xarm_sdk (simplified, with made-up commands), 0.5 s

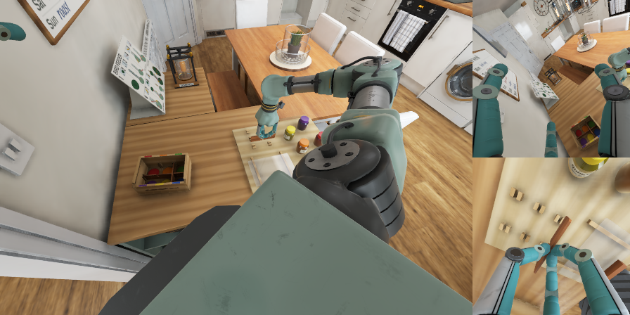R 360 -545 92, 0 0 -100, -84 54 0, 0, tips 0 -10 145, 5 4 144, -6 4 144. L 429 -95 660, 58 -77 -25, -81 -59 -6, 142, tips 0 82 147, 71 -41 147, -71 -41 147. Base. Head -47 54. Camera 74 -56 682, 40 -43 -81, -73 -68 0
right.set_servo_cartesian([359.9, -544.8, 92.1, -179.9, 0.1, -122.9])
right.set_gripper_position(0)
right.move_thumb(0.0, -10.3, 145.3)
right.move_index(5.0, 4.2, 144.0)
right.move_middle(-5.6, 4.3, 143.8)
left.set_servo_cartesian([429.4, -95.0, 659.5, -165.5, -75.1, -67.9])
left.set_gripper_position(850)
left.move_thumb(0.0, 82.0, 146.6)
left.move_index(71.1, -41.0, 146.5)
left.move_middle(-71.1, -41.1, 146.5)
base.move(0.0, 0.0, 0.0)
head.move(-47.0, 53.9)

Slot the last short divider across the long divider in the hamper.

right.set_servo_cartesian([362.0, -541.7, 112.4, -180.0, 0.2, -123.2])
right.set_gripper_position(43)
right.move_thumb(0.0, 6.3, 135.7)
right.move_index(-13.0, -7.8, 130.0)
right.move_middle(11.5, -6.7, 130.9)
left.set_servo_cartesian([429.6, -95.1, 659.4, -165.6, -75.1, -67.8])
head.move(-46.9, 53.9)
